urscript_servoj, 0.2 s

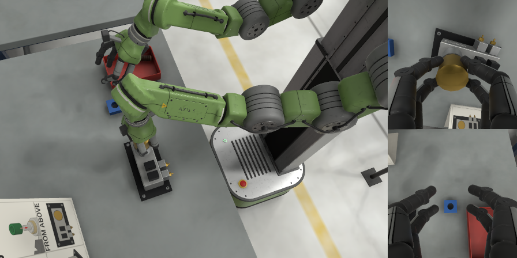R joints -4 -15 79 56 27 -96 121, 650 -168 197, 64 1 -77, 2 -100 1, 50, tips 18 -33 146, 18 33 147, -18 33 146, -18 -32 146. L joints -17 28 48 34 54 -140 -4, 613 41 130, 0 0 -100, -26 96 0, 25, tips 20 19 146, 18 -22 146, -18 -20 145, -18 20 145. Torso joints 736. Base. Camera 652 389 966, -21 -37 -91, -94 33 9
servoj([-0.0674, -0.2610, 1.3840, 0.9756, 0.4738, -1.6767, 2.1148]) # right
rq_move(154) # right
set_thumb([0.018, -0.033, 0.146]) # right
set_index([0.018, 0.033, 0.147]) # right
set_middle([-0.018, 0.033, 0.146]) # right
set_ring([-0.018, -0.032, 0.146]) # right
servoj([-0.2893, 0.4859, 0.8295, 0.5966, 0.9423, -2.4496, -0.0698]) # left
rq_move(205) # left
set_thumb([0.020, 0.019, 0.146]) # left
set_index([0.018, -0.022, 0.146]) # left
set_middle([-0.018, -0.020, 0.145]) # left
set_ring([-0.018, 0.020, 0.145]) # left
set_torso([0.736])
set_base([0.000, 0.000, 0.0000])

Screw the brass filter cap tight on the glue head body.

servoj([-0.0672, -0.2640, 1.3854, 0.9782, 0.4742, -1.6771, 2.1148]) # right
set_middle([-0.018, 0.032, 0.146]) # right
servoj([-0.2898, 0.4991, 0.7705, 0.6686, 0.9853, -2.5034, -0.5077]) # left
rq_move(234) # left
set_thumb([0.018, -0.015, 0.126]) # left
set_index([0.018, 0.026, 0.114]) # left
set_middle([-0.018, 0.025, 0.115]) # left
set_ring([-0.018, -0.024, 0.117]) # left
set_base([0.000, 0.000, -0.0001])
